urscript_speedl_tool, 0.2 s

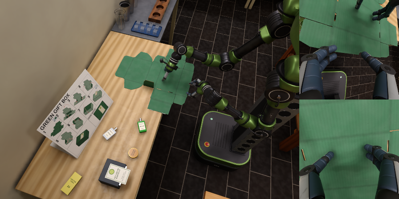R 146 1208 956, -25 96 11, 32 -3 95, 76, tips 0 -47 145, 12 44 146, -12 49 145. L 311 1176 815, -47 76 46, 27 -37 89, 60, tips 0 39 146, 12 -38 147, -12 -38 146. Base. Camera 2089, 2 85 52, 100 -3 0

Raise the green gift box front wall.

speedl(in_tool([-0.001, 0.000, -0.002, 0.00, 0.00, 0.00]), a=5) # right
rq_move(107) # right
set_thumb([0.000, 0.000, 0.000]) # right
set_index([0.000, 0.000, 0.000]) # right
set_middle([0.000, 0.000, 0.000]) # right
speedl(in_tool([-0.193, -0.071, 0.072, 0.09, 0.41, 0.03]), a=5) # left
rq_move(133) # left
set_thumb([0.000, 0.000, 0.000]) # left
set_index([0.000, 0.000, 0.000]) # left
set_middle([0.000, 0.000, 0.000]) # left
set_base([0.000, 0.000, 0.00])
